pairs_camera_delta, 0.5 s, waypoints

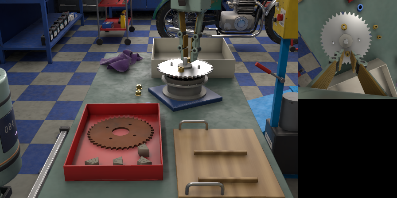R 147 -164 1380, 1 91 41, -81 -23 54, 25. Camera 561, -1 -91 -41

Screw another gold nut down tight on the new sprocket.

position x=+0 y=+0 z=+0 rotation rx=-0.4 ry=-32.3 rz=-14.4 grip=-16
